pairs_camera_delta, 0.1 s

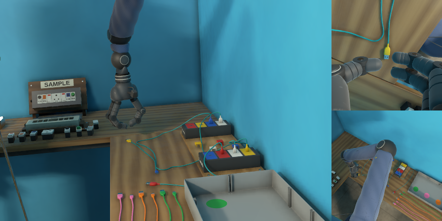R -149 62 1751, 7 97 24, -86 18 -48, 16, tips 0 -20 159, 15 18 160, -15 18 160. Base. Camera 537, -6 -97 -24

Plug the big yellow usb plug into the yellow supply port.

position x=+4 y=+21 z=+0 rotation rx=+0.0 ry=-1.0 rz=-0.2 grip=+7 thumb thumb_x=+0 thumb_y=-4 thumb_z=+0 index index_x=+0 index_y=+4 index_z=+0 middle middle_x=+0 middle_y=+4 middle_z=+1 | base forward=+0 left=+0 turn_left=+0.0
